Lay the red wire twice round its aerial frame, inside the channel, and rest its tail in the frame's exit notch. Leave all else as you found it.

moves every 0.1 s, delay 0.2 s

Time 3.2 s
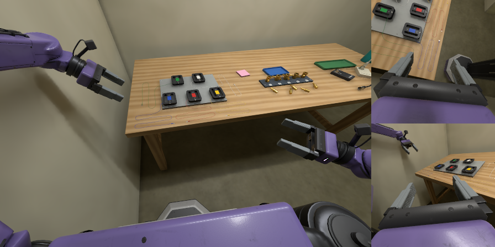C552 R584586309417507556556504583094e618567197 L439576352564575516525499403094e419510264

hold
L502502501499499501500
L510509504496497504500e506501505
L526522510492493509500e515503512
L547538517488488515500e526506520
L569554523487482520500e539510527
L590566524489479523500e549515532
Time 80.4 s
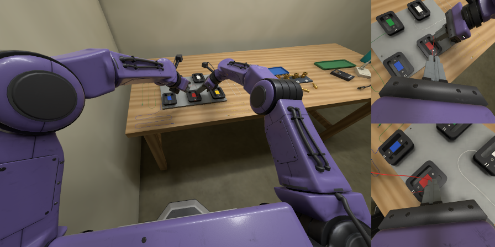C552 R520619405443579523540502592000e559551312 L505596381541573555581499441003e452521281

R481499510 L481501507496503507500
R478499509 L479501505495503508500
R476499507 L478500503495503508500e494502502
R475498504 L478500499495503507500
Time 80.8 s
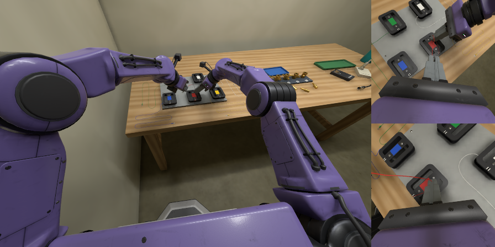C552 R517619406443579522539503592000e557553313 L501596383539576553580501440003e452522281

R474498502 L479500497497503506500
R474498500 L480501495
R480499502 L487501496500502503500
R488498505 L494501500501502502500
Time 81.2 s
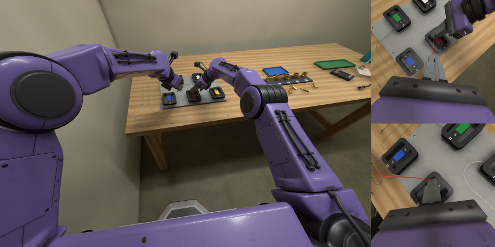C552 R510619406443579522539503592000e553556313 L494595382535580548578504437003e450522282

R497499510 L503501505
R503499514 L507503509501502501500
R503499514 L507503509
L504502507501501500500
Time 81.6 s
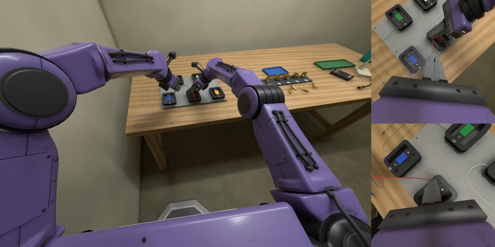C552 R507619406444580522539502592000e552556313 L493595382534581548576507436003e448521282

hold
hold
R496498510
hold
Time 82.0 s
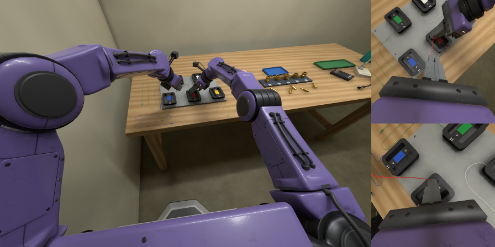C552 R509619407444580521539503592000e552560314 L494595384534580549576508435003e449523283

hold
hold
L499503503
L498504504
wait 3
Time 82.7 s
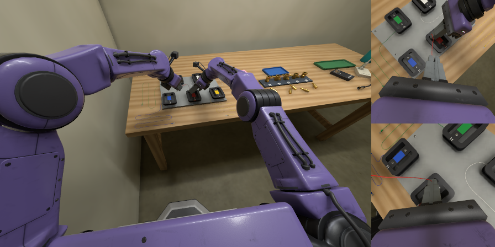C552 R509619407444580521539503592000e552560314 L495595384534580549576508435003e449523283

L498502503
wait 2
R495497511 L499502503
R494496512
hold
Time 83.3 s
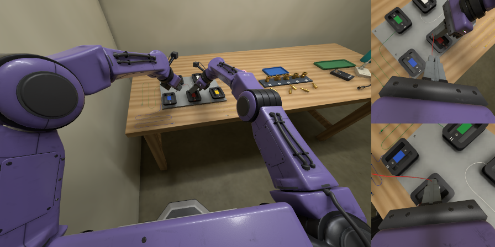C552 R509619407444580521539503592000e552560314 L494596384534580549576508435003e449523283

R494497512
hold
hold
hold
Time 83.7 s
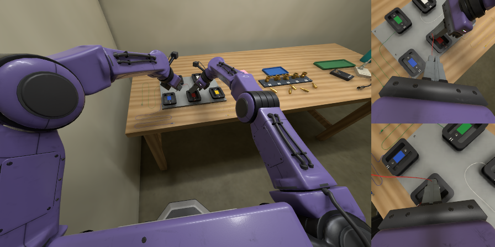C552 R509619407444580521539504592000e552561315 L494595384534580549576508435003e449523284

hold
R493495511
R491493511
R490491510
R489491510
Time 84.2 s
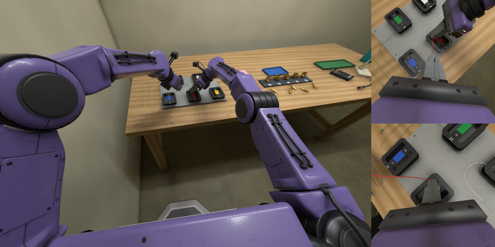C552 R509619407444580520539504592000e552562315 L494596384534580549576508435003e449523284

R489490509
R489490509
R489489509
R489489509
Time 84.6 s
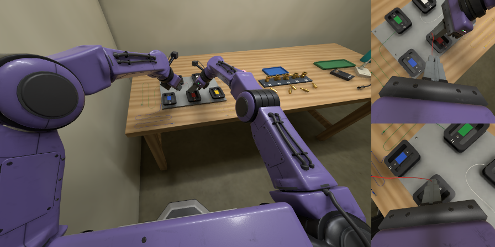C552 R508618406444580520539504592000e551560314 L494596384534580549576508435003e449523284

R489490510
hold
R491492511
hold
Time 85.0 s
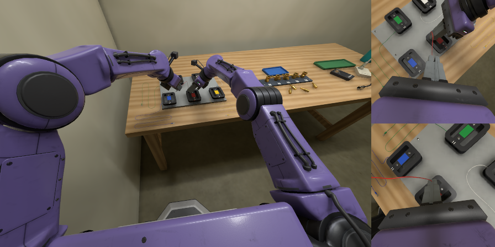C552 R507616406444581520539504592000e551557314 L494596384534580549576508435003e449523283

hold
hold
R500492508 L505499495499500498500
R508491504 L512496488499500496500
R518490501 L519493485499500495500
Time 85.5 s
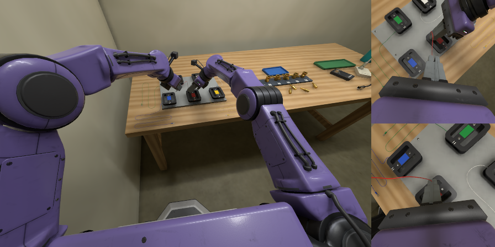C552 R507616405445581520539504592000e551557314 L494596384534580549576508435003e449523283

R525490498 L524491485499500494500
R531491494 L526491488499500494500
R536493489 L528492488499499494500
R536496484 L527494487499499494500
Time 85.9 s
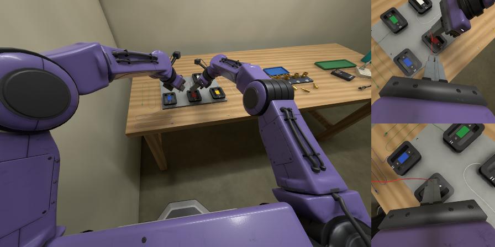C552 R512614404444580522540502592000e555550312 L499594380537579548576504435003e450520280

R533499478501500500500 L523496485500498494500
R526502475 L518499482499499495500
R521504474e514473486 L513501481
R515507474e510477488 L509504481499500498500
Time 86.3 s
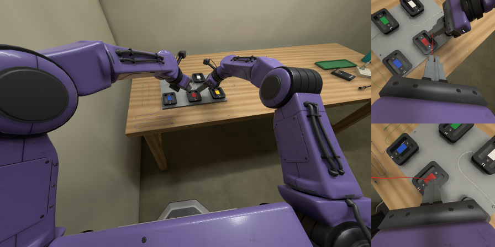C552 R522613400443579524540501592000e562541309 L507592376541577548577499436003e452519278

R512509476 L507507481499501499500
R509513481 L505510485499501500500
R507515486 L504513488
R506517492 L504515494498501501500
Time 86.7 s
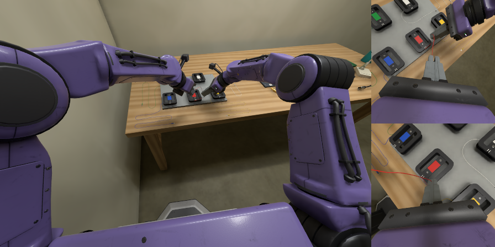C552 R528615393443578524540501592000e566533305 L511593370544576548577496436003e452516275

R505517497 L504515499
R504513500 L503512501
hold
hold
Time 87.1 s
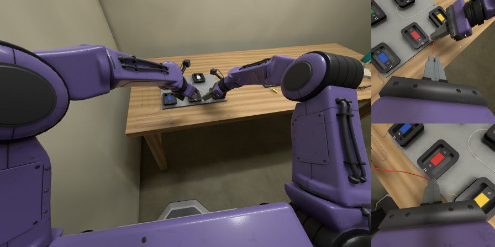C552 R529620389443578524540501592000e568533305 L512597367544577546576495436003e453517276

hold
hold
hold
hold
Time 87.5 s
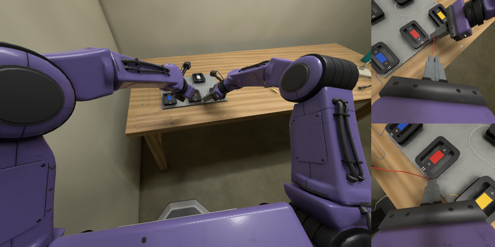C552 R529622390443578524540501592000e568534305 L512599368544578546576495435003e453518277

L501499499
L502497497
hold
L502498498
hold
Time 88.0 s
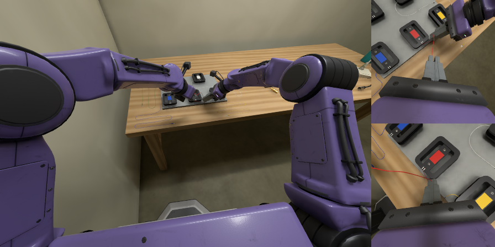C552 R529622390443578524540501592000e568534305 L512598367544578546576495436003e453518276

hold
R504501503 L501500503
R504501506 L501500506501500499500
R504499507 L501498507
R503496506 L501495506502500499500
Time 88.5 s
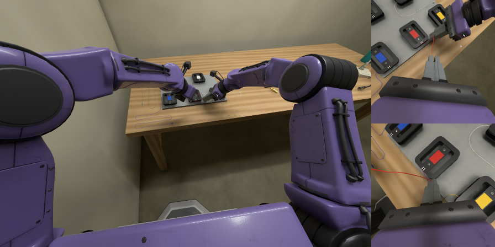C552 R529622390442578524540501592000e568534305 L512598368544578546576495435003e453517276

R503492505 L500492505502500499500
R502490504 L500490504502500499500
R501490506 L499491505502499498500
R500492508 L498492507
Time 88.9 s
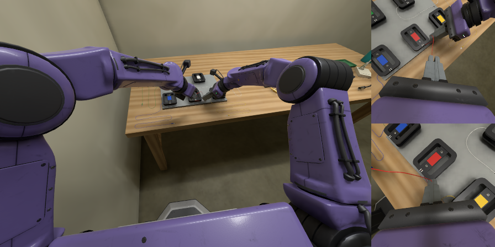C552 R529621392442578524540501592000e567536306 L512597369545576547576495435003e453518277

R499494510 L498495509
R499496512 L497497510501500499500
R497497514 L496499511501499500500
R495498516 L494500512
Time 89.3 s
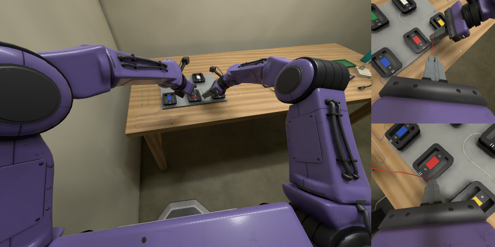C552 R528618394443578524540501592000e566536306 L512595371545575548577495436003e452518277

R491500517 L492502514501498502500
R487501518 L489503514501498502500
R484501517 L487504512501498503500
R482501515 L485503510501497503500
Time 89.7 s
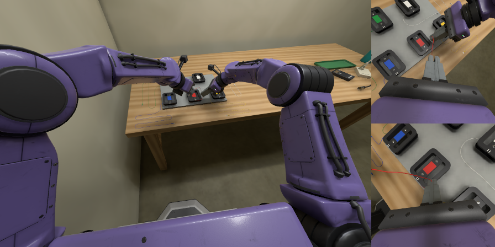C552 R526618398443579523540502592000e565540309 L510595375545575549577496437003e452519279

R486499512 L488502506
hold
hold
hold
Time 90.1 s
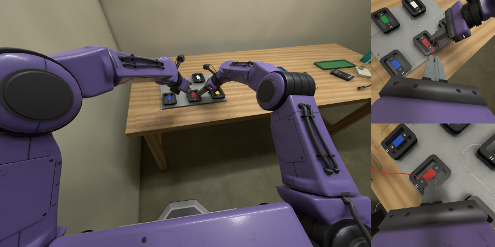C552 R522619401443579522539502592000e561545311 L506595378541575551579498439003e452520280

hold
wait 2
L499502503
L498503504
hold
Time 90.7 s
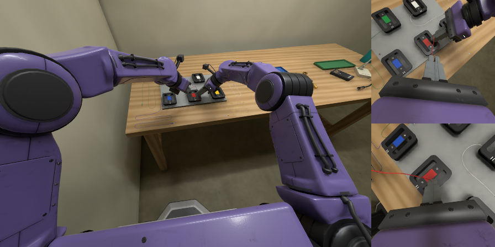C552 R521619401443579522539503592000e560546311 L505595378541575552579499439003e452520280

L498503504
hold
hold
hold
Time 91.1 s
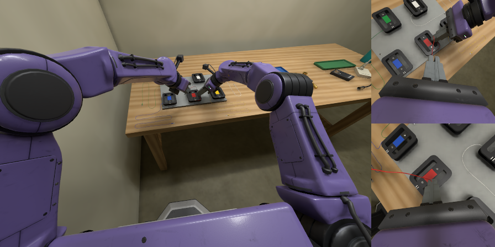C552 R521619401443580522539503592000e560546311 L505596379541575552579499439003e452521281

hold
R496497508 L498501502499501501500
R494497508 L495501501
R492497508 L493501501499501502500
R490497507 L492501501499501503500
R489497507 L492501501498501503500
